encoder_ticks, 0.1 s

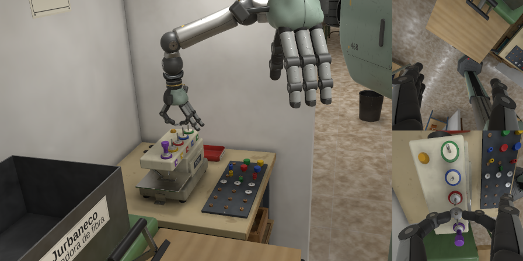R joints 88 57 -109 63 -71 9 -54, 558 -534 253, 0 0 -100, -87 49 0, 18, tips 0 -21 129, 23 88 141, 0 15 130, -23 88 141. L joints -17 140 38 113 -78 47 -128, 443 300 623, 0 0 -100, 0 -100 0, 126, tips 0 76 145, 23 -74 147, 0 -74 147, -23 -74 147. Torso joints 922. Base. Camera 678 895 803, -12 -92 -37, -99 16 -7
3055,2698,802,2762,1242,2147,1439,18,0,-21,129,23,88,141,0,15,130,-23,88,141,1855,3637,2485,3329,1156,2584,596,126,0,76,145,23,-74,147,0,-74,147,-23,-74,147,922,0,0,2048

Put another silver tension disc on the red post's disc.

3051,2688,800,2741,1245,2152,1431,3,0,-17,127,23,92,137,0,10,128,-23,92,137,1855,3637,2485,3328,1156,2584,596,126,0,76,145,23,-74,147,0,-74,147,-23,-74,147,922,0,0,2048
